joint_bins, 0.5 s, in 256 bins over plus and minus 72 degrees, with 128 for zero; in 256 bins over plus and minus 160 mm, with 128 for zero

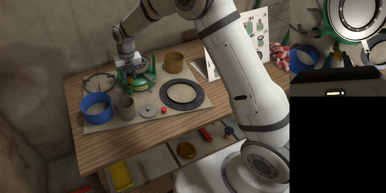R joints -18 38 92 0 50 -157, 618 177 130, 1 0 -100, -9 -100 0, 30. Torso joints 478. Base. Camera -30 349 697, 65 -24 -72, -39 -92 -5

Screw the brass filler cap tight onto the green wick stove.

128 130 126 128 128 125 54 128 128 128 128
